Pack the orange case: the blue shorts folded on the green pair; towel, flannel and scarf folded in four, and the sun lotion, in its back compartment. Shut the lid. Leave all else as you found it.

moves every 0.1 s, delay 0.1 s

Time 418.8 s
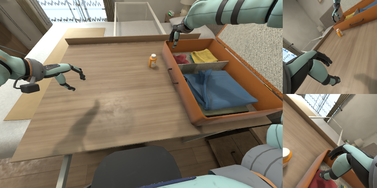C557 R544573387496600506490494599048t513509604i518570605m503570605e586510300 L436576312517599504461510409044t512489605i518433605m504432605e368530236 E491546

R465501484502502499500i500501500m500501500e481494505
R465502484502502499500t500498500i500501500m500502500e477493505
R467507484501502499500t500499500i500501500e476495505
R471511486501501499500
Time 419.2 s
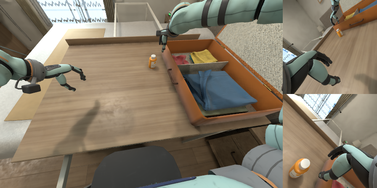C557 R527575380498600510493490599052t513507604i518571605m503572605e576506301 L436576313517599504461510409044t512489605i518433605m504432605e368530236 E491546

R482514490501501499500
R493514494e493509507
R499508497e500509505
hold
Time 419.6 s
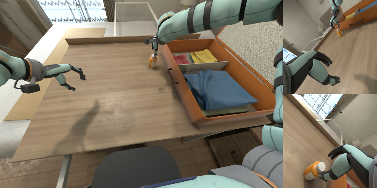C557 R520580377499599511494489599052t513507604i518572605m503572605e572507303 L436576313517599504461510409044t512489605i518433605m504432605e369530236 E491546

R502499499
hold
hold
hold
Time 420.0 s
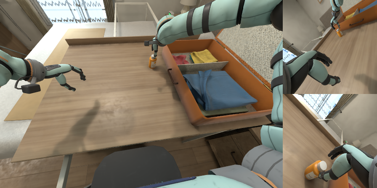C556 R520581377499599510494490599052t513507604i518572605m503572605e573508303 L436576313517599504461510409044t512489605i518433605m504432605e369530236 E491546

hold
R502499499
hold
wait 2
R500503499t500503500i500498500m500499500
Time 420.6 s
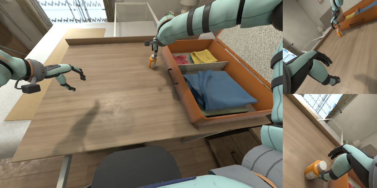C556 R520581377499599510494490599052t513507604i518572605m503572605e573508303 L436576313517599504461510409044t512489605i518433605m504432605e368530236 E491546

R499509499499500500500t500508500i500495500m500498500
R499511498t500504500i500496500m500496500
R500509498499500500500t500505500i500496500m500497500
R501505499t500499500i500499500
